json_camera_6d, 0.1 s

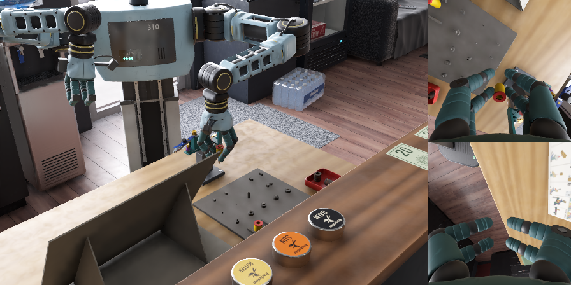R -342 -92 1239, -16 90 41, 40 44 -80, 18, tips 19 -17 109, 19 17 109, -19 17 109, -19 -17 109. L 10 29 1350, 3 87 49, -95 -13 29, 15, tips 19 15 131, 19 -15 131, -19 -16 131, -19 16 131. Base. Camera 1639, -3 -87 -49
{"right": {"position": [-0.342, -0.092, 1.239], "rotation": [0.902, -0.034, 0.429, 0.399, 0.441, -0.804], "gripper": 0.018, "thumb": [0.019, -0.017, 0.109], "index": [0.019, 0.017, 0.109], "middle": [-0.019, 0.017, 0.109], "ring": [-0.019, -0.017, 0.109]}, "left": {"position": [0.010, 0.029, 1.350], "rotation": [-0.316, 0.470, -0.824, -0.948, -0.130, 0.290], "gripper": 0.015, "thumb": [0.019, 0.015, 0.131], "index": [0.019, -0.015, 0.131], "middle": [-0.019, -0.016, 0.131], "ring": [-0.019, 0.016, 0.131]}, "base": [0.000, 0.000, 0.000]}

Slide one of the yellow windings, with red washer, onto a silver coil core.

{"right": {"position": [-0.342, -0.092, 1.239], "rotation": [0.903, -0.035, 0.429, 0.399, 0.441, -0.804], "gripper": 0.018, "thumb": [0.019, -0.017, 0.109], "index": [0.019, 0.017, 0.109], "middle": [-0.019, 0.018, 0.109], "ring": [-0.019, -0.017, 0.109]}, "left": {"position": [0.001, 0.002, 1.347], "rotation": [-0.499, 0.442, -0.746, -0.866, -0.226, 0.445], "gripper": 0.014, "thumb": [0.019, 0.015, 0.131], "index": [0.019, -0.016, 0.131], "middle": [-0.019, -0.011, 0.130], "ring": [-0.019, 0.011, 0.129]}, "base": [0.000, 0.000, 0.000]}
